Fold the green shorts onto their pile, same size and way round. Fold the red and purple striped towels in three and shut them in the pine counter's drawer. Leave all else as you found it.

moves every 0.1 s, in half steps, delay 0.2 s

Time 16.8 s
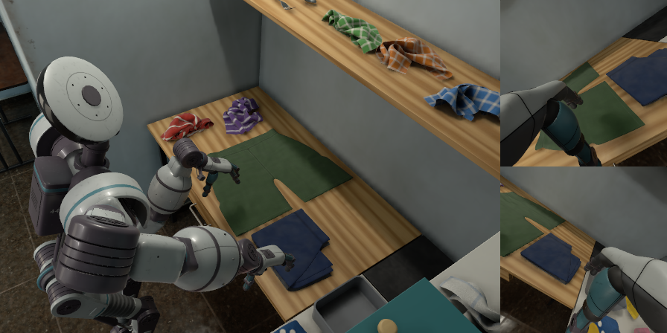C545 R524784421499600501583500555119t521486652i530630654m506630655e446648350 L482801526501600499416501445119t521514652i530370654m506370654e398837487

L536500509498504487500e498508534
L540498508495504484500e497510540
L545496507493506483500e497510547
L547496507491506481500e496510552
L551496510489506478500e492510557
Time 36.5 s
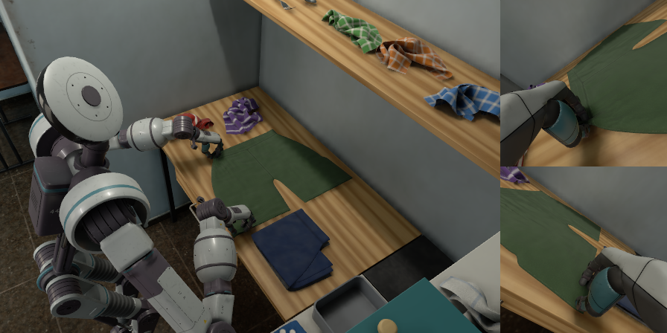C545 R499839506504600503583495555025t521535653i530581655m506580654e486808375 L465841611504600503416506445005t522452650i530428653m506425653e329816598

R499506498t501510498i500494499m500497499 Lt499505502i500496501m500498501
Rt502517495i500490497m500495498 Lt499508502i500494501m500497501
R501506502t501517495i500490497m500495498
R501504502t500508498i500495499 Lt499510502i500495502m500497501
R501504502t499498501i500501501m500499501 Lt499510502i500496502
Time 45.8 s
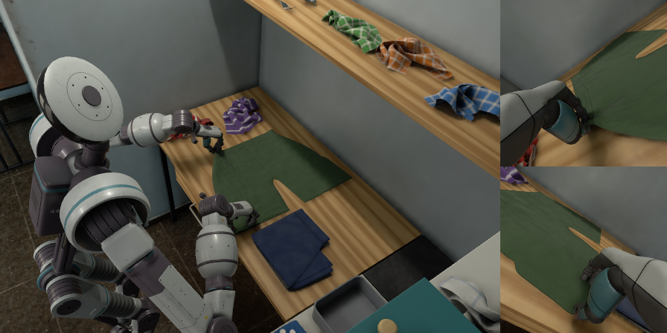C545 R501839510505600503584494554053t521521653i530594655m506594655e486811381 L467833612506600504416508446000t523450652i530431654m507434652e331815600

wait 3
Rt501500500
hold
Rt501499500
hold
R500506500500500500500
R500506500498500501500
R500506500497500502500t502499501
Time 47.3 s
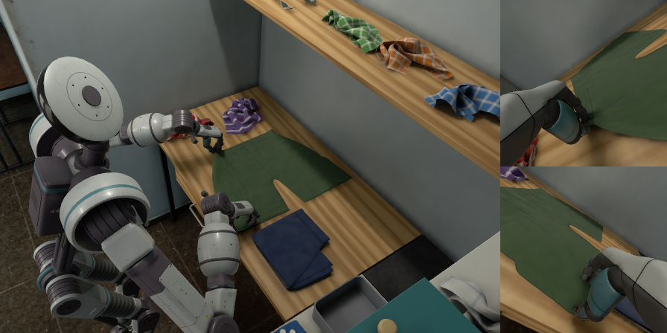C545 R501839510501600501584499554052t521522654i530594655m506594655e487812382 L467833612506600504416508446000t523450652i530431654m507434652e331815600

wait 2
R500506500500500500500i499500500
R500508500498500501500m500501500
hold
R500506500498500501500t501498500
Rt501502500i500498500m500499500
Rt500510499i500493499m500497500
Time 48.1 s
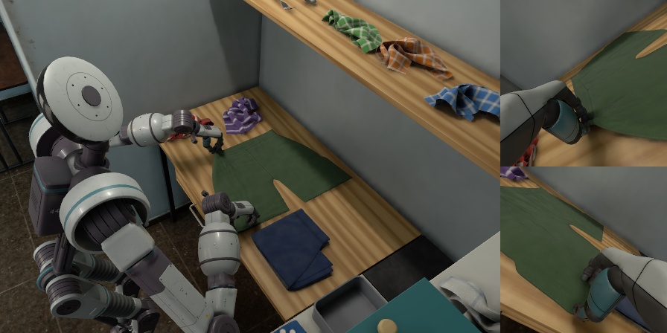C545 R501839511500600500584499555052t521522653i530594655m506594654e487812383 L467833611506600504416508446000t523450652i530431654m507434652e331815600

R499508498t501518497i500489498m500495499
Rt501520496i500487498m500493499
Rt501517496i500489498m500492499
Rt500507499i500494499
Rt499498501i500498500
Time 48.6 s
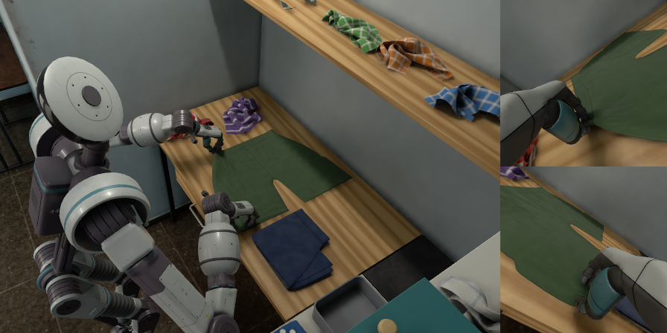C545 R501840511500600500584500555030t523537651i530585653m506590653e487812383 L467833612506600504416508446000t523450652i530431654m507434652e331815600

R499506498t499494502i500501501m500498501
R499508498t499494502m500499501
Rt499495502i500502501
Rt500496502
Rt500496501m500499501
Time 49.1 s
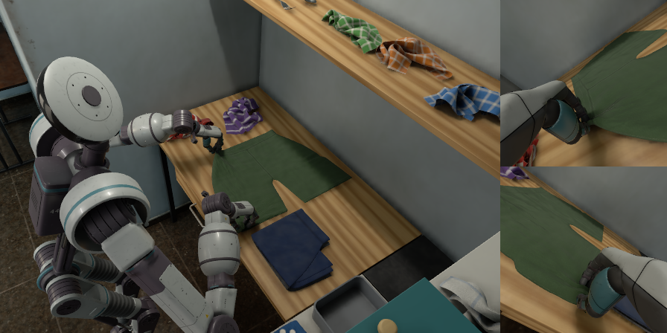C545 R501840511501600500584499555022t522539651i530580653m506584653e487812383 L467833612506600504416508446000t523450652i530431654m507434652e331815600

Rt500495501
R499508498t500493501i500503501m500501501
Rt500491501i500506501m500503501
R499508498t500491502i500506501m500504501
Rt499492501i500506500
Rt499493501m500504501
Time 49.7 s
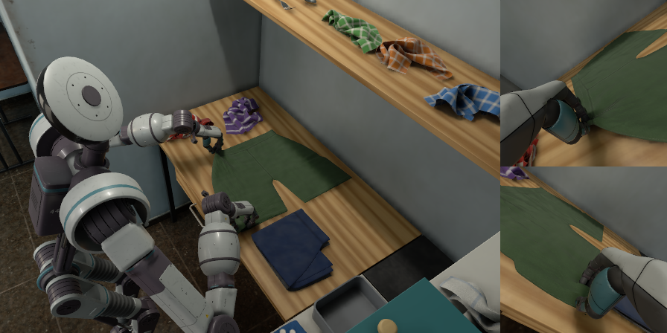C545 R501839511501600500584499555030t522534652i530584654m506585654e487812383 L467833611506600504416508446000t523450652i530431654m507434652e331815600

Rt500493501i500503501
R500506500t500494501i501502501
Rt500499500i500498500m500499500
R502508499t501506499i500497499
Rt501513498i500493498m500496499
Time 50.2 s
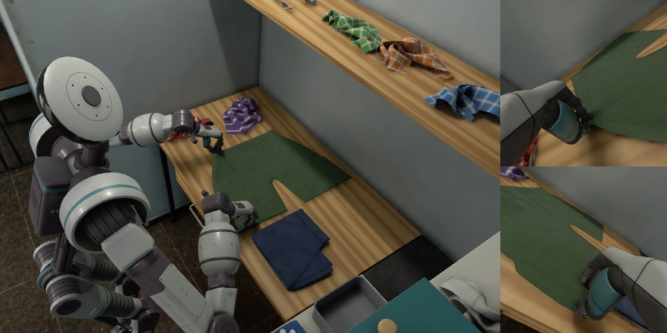C545 R501839511500600500584500555039t521528653i530588655m506587654e487812383 L467833611506600504416508446000t523450652i530431654m507434652e331815600

Rt502519496i500490498m500495499
Rt502524493i500486496m500492498
R499506498t502520493i500486496m500492498
Rt501510497i500492498
R499506498t500499501i500497500m500498500
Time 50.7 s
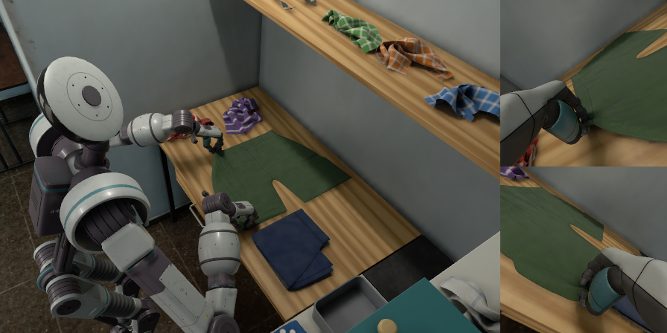C545 R501840511500600500584500555007t523550648i530576652m506580652e487812383 L467833612506600504416507446000t523450652i530431654m507434652e331815600

Rt499495503i500500501m500500501
Rt499493503i500501501
R499508498t499493503i500502502m500500502
Rt500494502i500502501
Rt500495502i500503501m500501501
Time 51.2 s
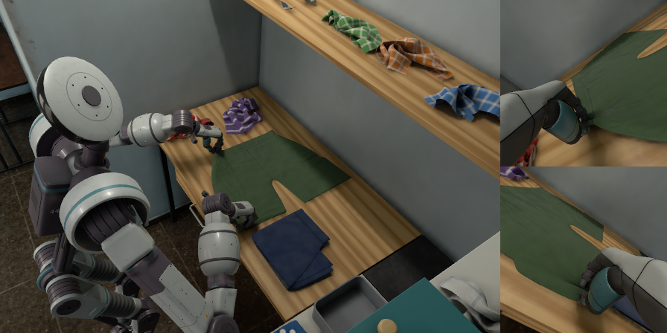C545 R501840511500600500584499555008t522548650i530575652m506578652e487812383 L467833612506600504416508446000t523450652i530431654m507434652e331815600

Rt500494502i500504501m500502501
Rt499491502i500505501m500503501
R500508500t499490502i500505501
Rt500490502i500505501m500503501
Rt500490501m500503501
R499508498t500496501m500502501
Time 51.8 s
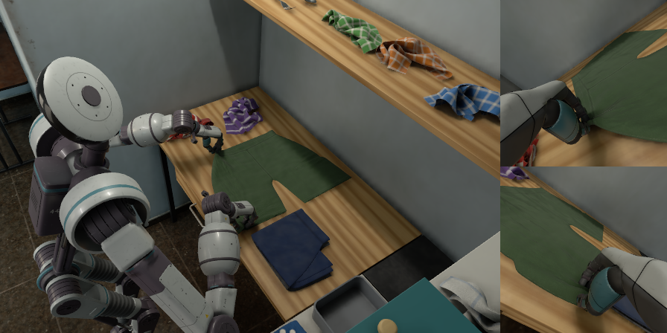C545 R501840511500600500584500555019t521540652i530579654m506580654e487812383 L467833611506600504416508446000t523450652i530431654m507434652e331815600

Rt501504500i500498500m500500501
Rt501513497i500493498m500497499
R502508499t502521494i499488496m500494498
R502506499t503524491i499485495m500492497
Rt502518493i500488496m500493498
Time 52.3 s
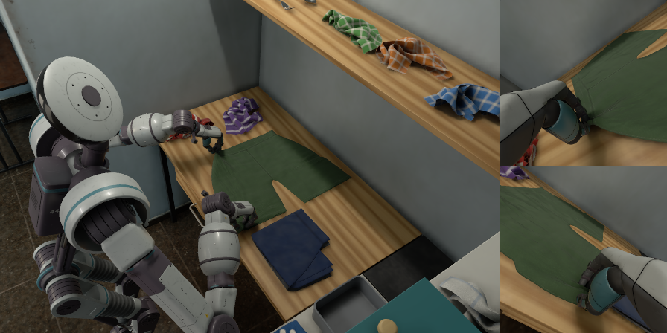C545 R501840511500600500584500555012t522545651i530576653m506579653e487812383 L467833611506600504416508446000t523450652i530431654m507434652e331815600

R499506498
Rt502512496i500490497
R499508498t501509497i499491498m500497500
Rt501506499i499493499
Rt500502500i500496499m500498500
Rt500499501i500498500m500499501
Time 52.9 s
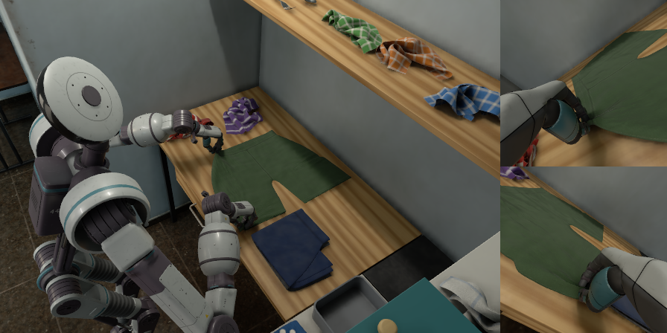C545 R501840511501600500584499555002t522552650i530573653m506575653e487812383 L467833612506600504416508446000t523450652i530431654m507434652e331815600

R500508497t501501500i500497499
Rm500499500
Rt501508497i500493498m500496499
R499508498t502517494i499487496m500493498
Rt503520492i499485495
Rt503521491i499485494m501493497
Rt503521491i500484494m501492497
hold
hold
Rt503521491i499484494
Rt503522491
Rm500492497
Ri499483494
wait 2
R502494499t504523490m501491497 L501494502
R506476501500500500500i499483493 L503484500
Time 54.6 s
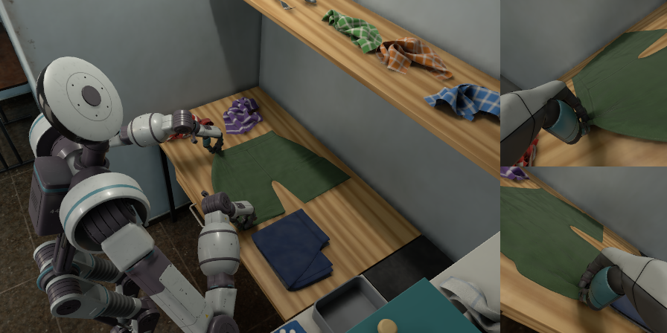C545 R501840511501600500584499555000t521552651i530572654m506572653e487812383 L467833612506600504416508446000t523450652i530431654m507434652e331815600

R511454505502500496500i499482493 L503474500502500499500
R513438508504500495500 L504470502503500498500
R511434509504500495500 L506466505502500496500
R513434511502500493500t504524490e525486521 L510466507502500496500
R517434513504500492500e526484523 L511466509502500496500
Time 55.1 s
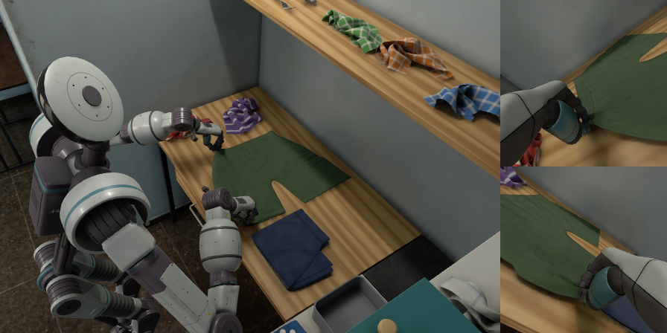C545 R503831512503600502584497555000t521552651i529572654m506571654e490811385 L467828612507600505416509446000t523450652i530431654m507434652e332814601

R519436513504500492500e526486523 L514466509502500496500
R521440512504500492500i500481492m500491496e525488524 L514468509502500496500
R523440515505500494500e523486525 L515470511502500496500
R527442517504502495500e526484528 L515470511504500495500
R530446520504502495500 L518472511
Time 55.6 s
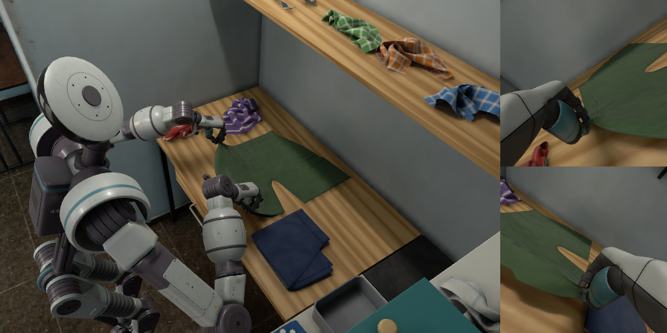C545 R507815515509599505583490555000t521552651i529572654m506571654e496807391 L471820614511599507417513446000t523450652i530431654m507434652e337812604

R534448522504500495500 L519474513502500496500
R538448525 L521474515504500495500
R542450527502500496500 L519476513504500495500
R543454528504500495500 L519478513
R543460528 L521480515502500496500
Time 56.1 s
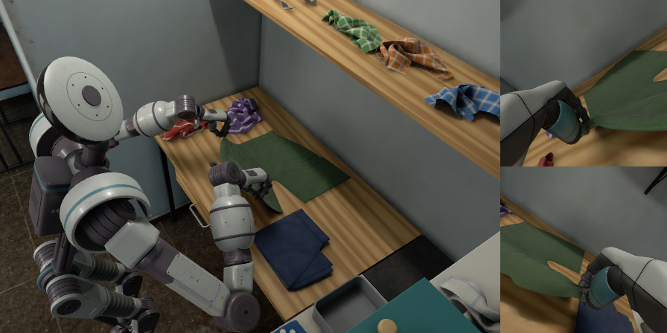C545 R517799521514599509583484554000t521552651i529572654m505570654e503803400 L476811618515598510417518446000t523450652i530431654m507434652e342811606

R546464529502500496500 L523480515
R547466530e522478531 L523482515
R548468532e524478532 L521484515
R551472532e520480535 L522484516
R551476532 L522486516
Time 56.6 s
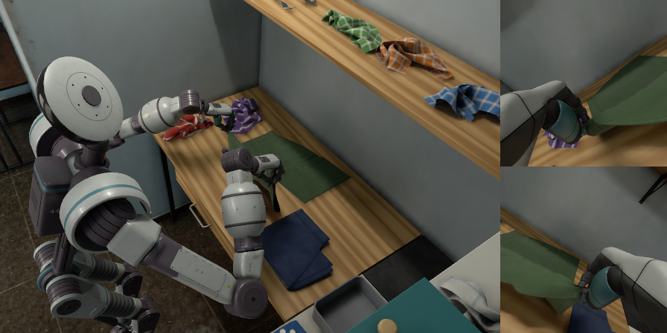C545 R529788529517598510582480554000t521552651i530572654m505570654e509798409 L482806622517598511418520447000t523450652i530431654m507434652e349810607

R544478530 L519486513
R533486521 L514494509
R517494510
R505498504
L499498498
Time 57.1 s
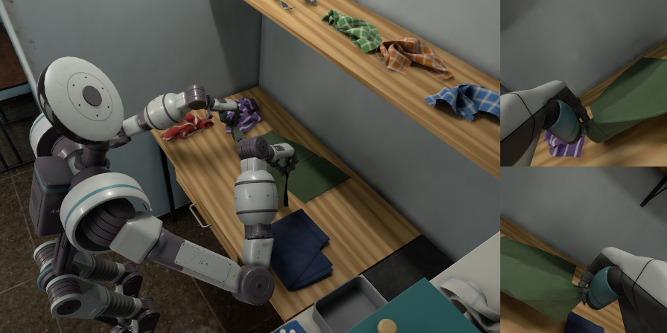C545 R541782537517598510582480554000t521552651i530572654m505570654e514794418 L488803625517598511418520447000t523450652i530431654m507434652e355809609

hold
hold
hold
hold
hold
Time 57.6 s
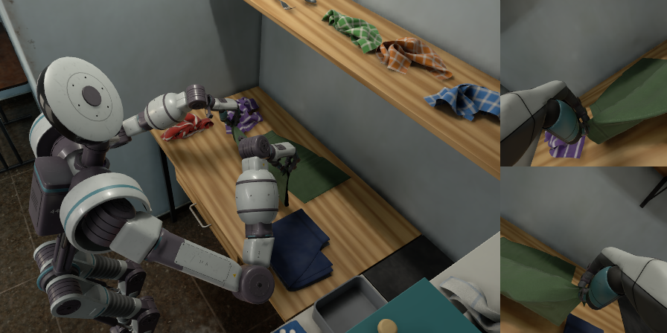C545 R542781537517598511582480553000t521552651i530572654m505570654e514794418 L488802625518598511418521447000t523450652i530431654m507434652e355809609

hold
hold
B503500500
B515500500
B531500500
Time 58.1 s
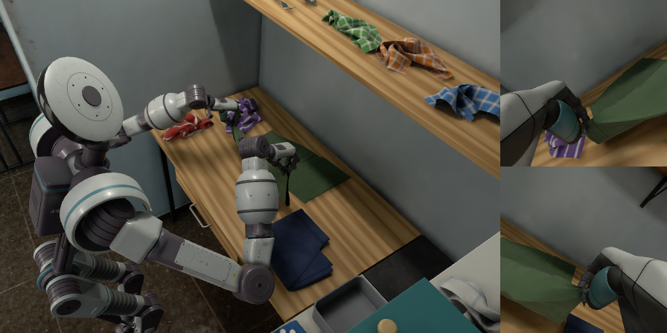C545 R542782537517598511582480553000t521552651i530572654m505570654e514794418 L488802625518598511418521447000t523450652i530431654m507434652e355809609

R509508506500500503500 B544499501
R513512508 B551499501
B551499501
B542500500
B527500500
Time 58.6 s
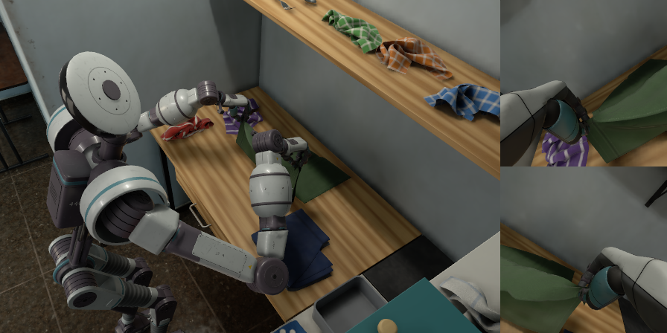C545 R556782547517598511582480554000t521552651i530572654m505570654e528794428 L502803635518598511418521447000t523450652i530431654m507434652e369809618

hold
L491492494
hold
hold
hold
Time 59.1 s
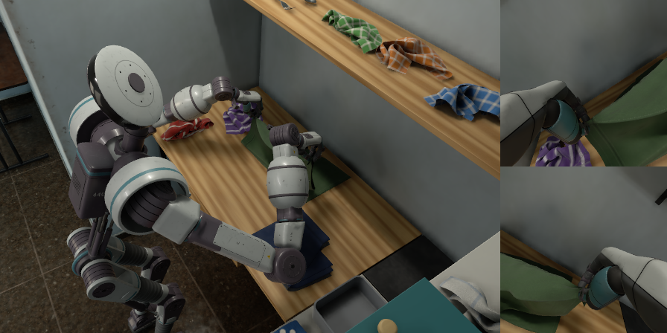C545 R568782555516598510582481554000t521552651i530572654m505570654e539794435 L513803643517598511418520446000t523450652i530431654m507434652e380809625

hold
hold
hold
hold
hold
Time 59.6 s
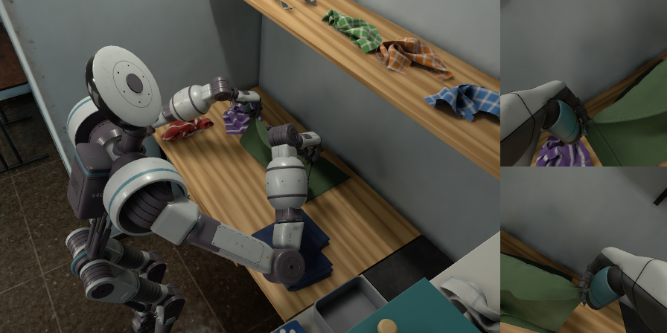C545 R567782554516598511582480554000t521552651i530572654m505570654e538794434 L513803642517598511418521447000t523450652i530431654m507434652e379809625

hold
hold
hold
hold
hold
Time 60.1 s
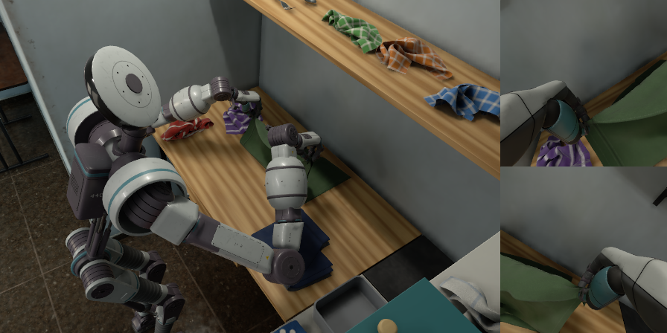C545 R567782554517598511582480554000t521552651i530572654m505570654e538794434 L512803642518598511418521447000t523450652i530431654m507434652e379809625

hold
hold
hold
hold
hold
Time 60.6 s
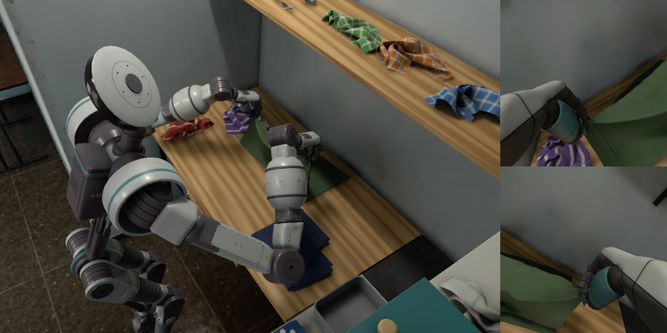C545 R566782554517598511582480554000t521552651i530572654m505570654e538794434 L512803642518598511418521447000t523450652i530431654m507434652e379809625

hold
hold
hold
hold
hold
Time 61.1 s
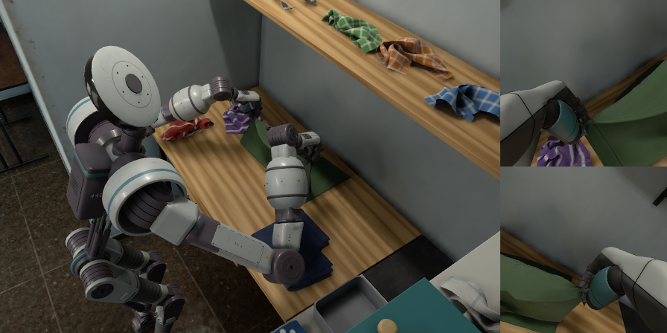C545 R566782554517598511582480554000t521552651i530572654m505570654e538794434 L512803642518598511418521447000t523450652i530431654m507434652e379809625

hold
hold
hold
hold
hold
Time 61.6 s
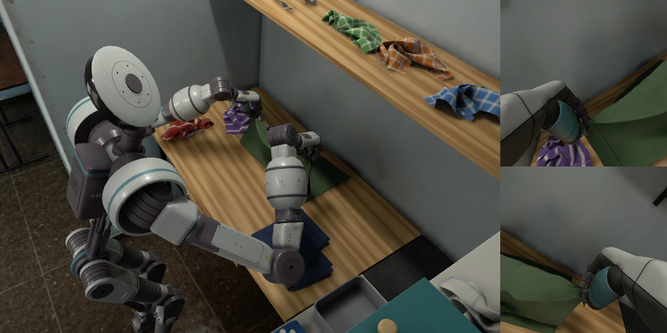C545 R566782554517598511582480554000t521552651i530572654m505570654e538794434 L512803642518598511418521447000t523450652i530431654m507434652e379809625

hold
hold
hold
hold
hold
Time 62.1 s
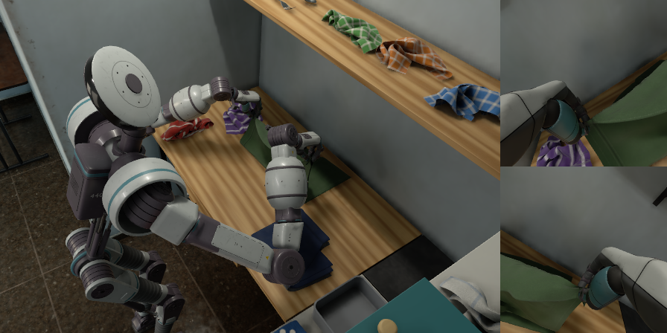C545 R566782554517598511582480554000t521552651i530572654m505570654e538794434 L512803642518598511418521447000t523450652i530431654m507434652e379809625

hold
hold
hold
hold
hold
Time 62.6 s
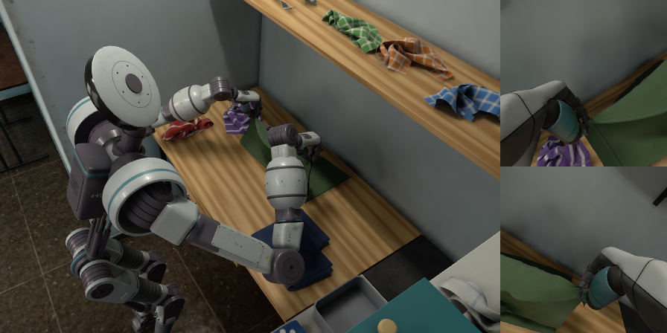C545 R566782554517598511582480554000t521552651i530572654m505570654e538794434 L512803642518598511418521447000t523450652i530431654m507434652e379809625

hold
hold
hold
hold
hold
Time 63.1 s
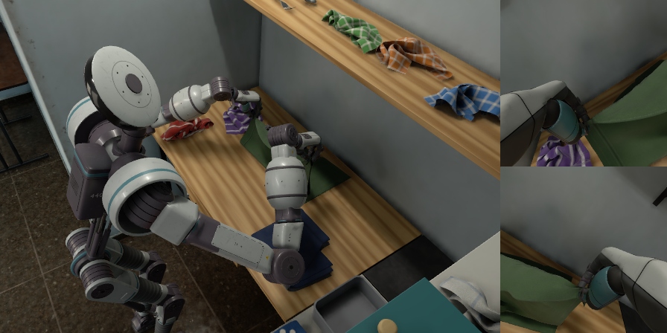C545 R566782554517598511582480554000t521552651i530572654m505570654e538794434 L512803642518598511418521447000t523450652i530431654m507434652e379809625

hold
hold
hold
hold
hold
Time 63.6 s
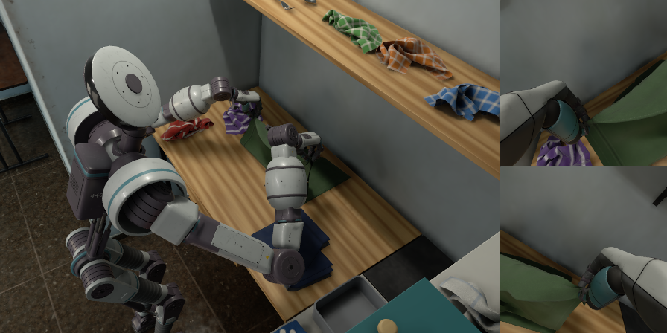C545 R566782554517598511582480554000t521552651i530572654m505570654e538794434 L512803642518598511418521447000t523450652i530431654m507434652e379809625

hold
hold
hold
hold
R512506506498500501500 L505502504498500501500
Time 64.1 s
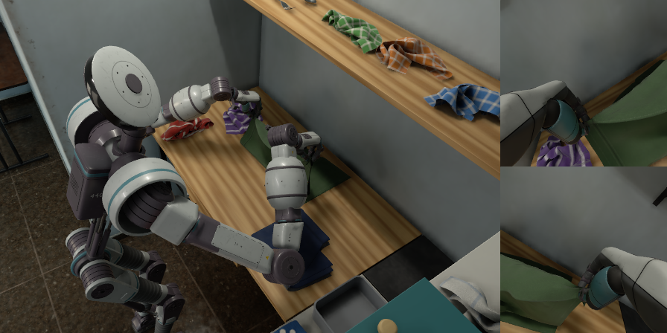C545 R566782554517598511582480554000t521552651i530572654m505570654e538794434 L512803642518598511418521447000t523450652i530431654m507434652e379809625

R526512516498500504500 L513506508498500504500
R539520526496500505500 L521512512496500508500
R547526530496500505500 L526516516494500509500
R548530529496500505500 L527518517494500509500
R546532529498500507500 L526518516494500509500
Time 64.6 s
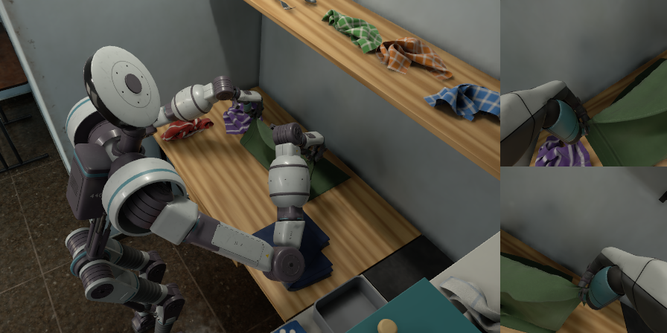C545 R571784557514599509582483554000t521552651i530572654m505570654e539793438 L515804643515598509417517446000t523450652i530431654m507434652e383808625

R544532527496500505500 L524518512494500509500
R544534527496500505500 L522520514496500508500
R542536527496500505500 L523522515496500508500
R540538525498500504500e503496520 L523522515493500508500
R539538523498500504500 L524522512493500508500
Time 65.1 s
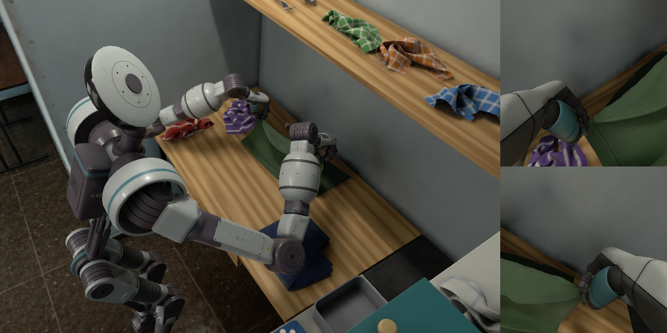C545 R584793564508600505583491555000t521552651i530572654m505570654e539793445 L521809647506600504416507446000t523450652i530431654m507434652e392806626

R536540523496500505500 L521522512494500509500
R534542522498500507500 L521524512495500511500
R534544520496500505500 L519526513493500510500
R533546518496500505500 L519526513493500510500
R531548519496502505500 L519528513493500510500
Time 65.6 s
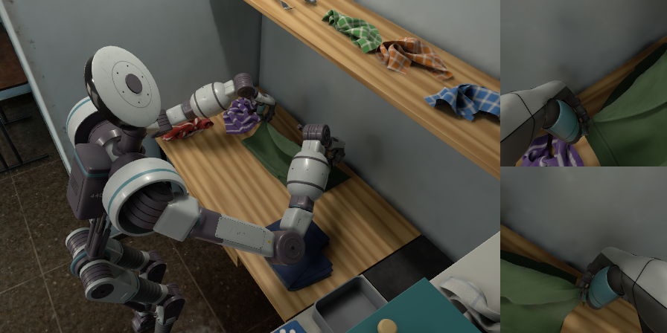C545 R594803571502600501584498555000t521552651i530572654m505570654e540792452 L527816650497600498416496446000t523450652i530431654m507434652e402804625

R530550520498502504500 L521528512493500510500
R529552519498500504500 L518532511493500510500
R526554516496500505500 L518532511494500509500
R523554515496500505500 L517532510494498509500
R521546512498500504500 L514526509496500508500
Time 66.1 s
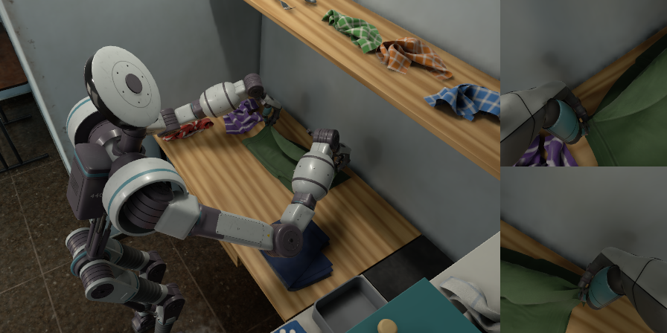C545 R602817576496600498584504554000t521552651i530571654m505570654e538793460 L532824653486599491417484447000t523450652i530431654m507434652e411802624

R514534509500500503500 L512520506498500507500
R507518502 L505512504498500504500
hold
hold
L499498498
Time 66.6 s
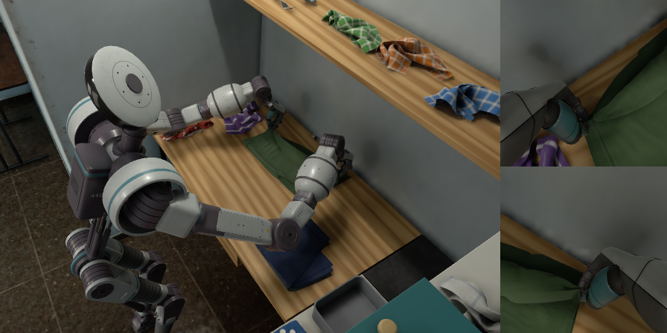C545 R607828579492600495584509554000t521552651i530571654m505570654e537793466 L535830655479597487419475447000t523450652i530431654m507434652e417800623

hold
R501502502
hold
hold
hold
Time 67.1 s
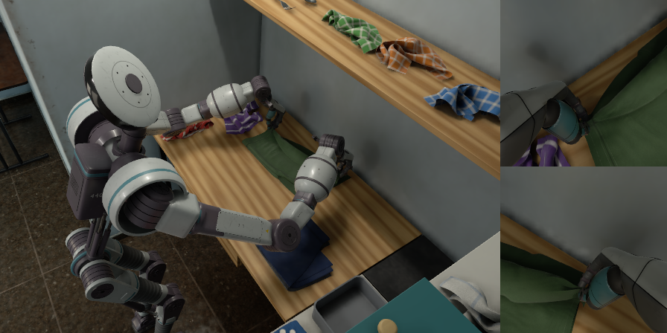C545 R606828579493600496584508554000t521552651i530571654m505570654e537794465 L535830655480597487419476447000t523450652i530431654m507434652e417800623

R494498495498500501500e504494495 L496498498
R487496492497500502500e506494491 L495498496500500503500
R483494487496500505500 L492498496498500504500
R479498485496500508500 L490500493496500505500
R483498487495500506500 L491498494496500505500
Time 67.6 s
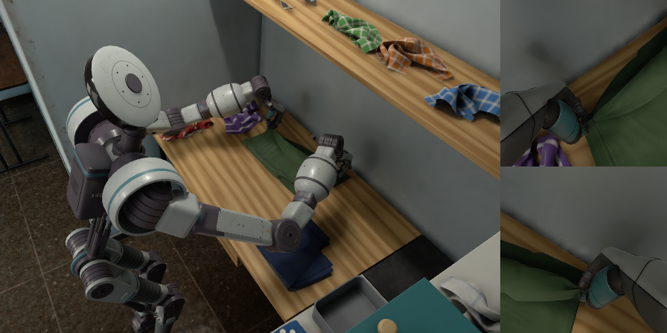C545 R605827578492599494583510554000t521552651i530571654m505570654e538793464 L534830654479597487419475447000t523450652i530431654m507434652e417800623

R483498490495500506500 L492500496496500505500
R488500494496500508500 L492502496496500505500
R492504496496500508500 L495504496496500505500
R496512498495500506500 L496510498498500504500
R496520498495500506500 L496516498498500504500
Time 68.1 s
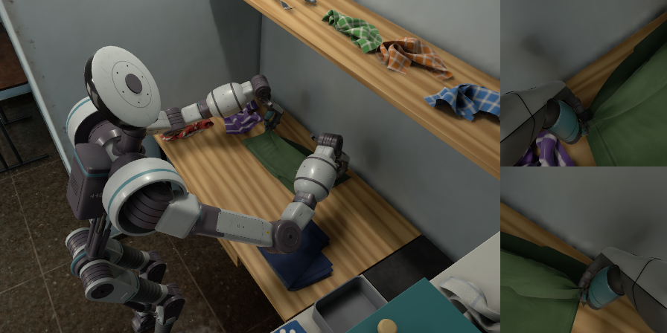C545 R600827574485598490583518554000t521552651i530571654m505570654e538793463 L531830652474595483420469448000t523450652i530431654m507434652e417800623

R499524498496500508500 L496518498498500504500
R500518500496500505500 L499514498
R502510499 L500508500498500501500
hold
hold
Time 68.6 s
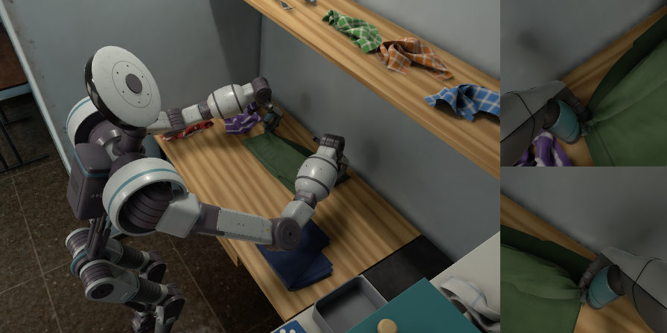C545 R599832574480597486581524553000t521552651i530571654m505570654e537793466 L531834652472594482421466449000t523450652i530431654m507434652e418800623

hold
R493486498 L498490497502500499500
R487468492502500499500 L492480493503500498500
R479452485 L486470491504500495500
R473444480502500499500 L482464489504500495500
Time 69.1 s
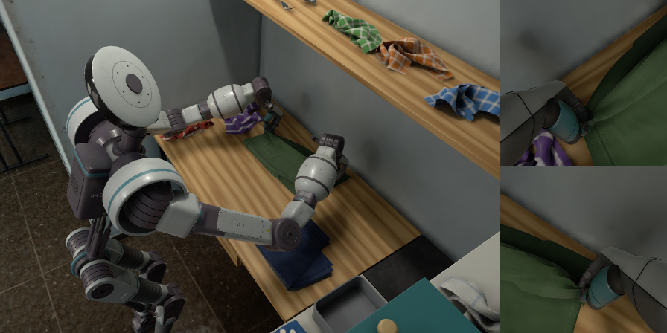C545 R599830574480597487581524553000t521552651i529571654m505570654e537793466 L530832652472594482421467448000t523450652i530431654m507434652e417801623

R469440481503500498500 L481462487504500495500
R469444481 L479464485504500495500
R469448478502500499500 L477466485504500495500
R466450478500500497500e507492472 L475466483502500493500
R464454477e507492472 L474470482501500494500
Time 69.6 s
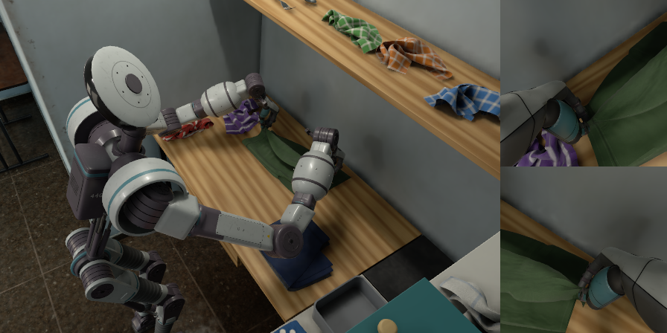C545 R591815568483598489582520553000t521552651i530571654m505570654e539793459 L526823648477596486419473447000t523450652i530431654m507434652e411802624

R461458477502500499500 L473472483502500496500
R461462474502500499500 L473474483504500495500e470500510
R461466474502500499500 L473476480504500495500
R458468473503498498500 L469478478502500496500
R457468472502500496500 L467478479502500496500
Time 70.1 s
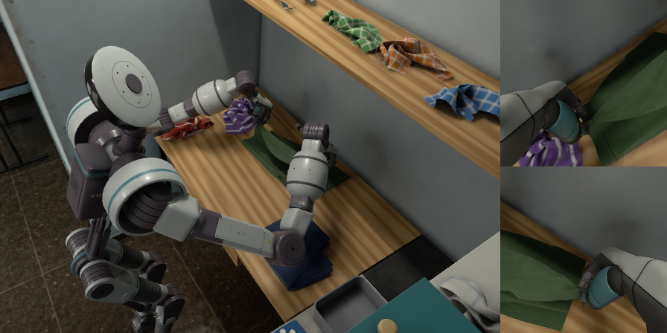C545 R581804562486599491583517554000t521552651i530571654m505570654e540792451 L519815644483598489418480446000t523450652i530431654m507434652e403803626

R455470469502500496500 L465480476504500495500
R452474468502500496500 L462480475504500495500
R449476468502500496500 L461482474502500496500
R448476466502500496500 L460484472502500496500
R447480464502500496500e496502464 L458486473502500496500
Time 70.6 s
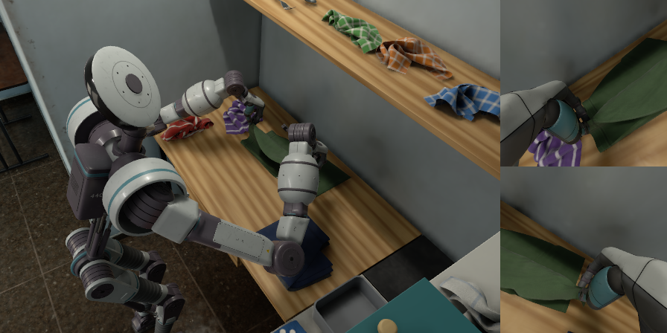C545 R569796554491599494583511554000t521552651i530571654m505570654e539794443 L509810638488599492417486446000t523450652i530431654m507434652e394805627

R447482464502500496500 L458486473502500496500
R454486471502500496500 L462490475503500498500
R465494479 L471494481503500498500
R482496489500500500500 L486498491
hold
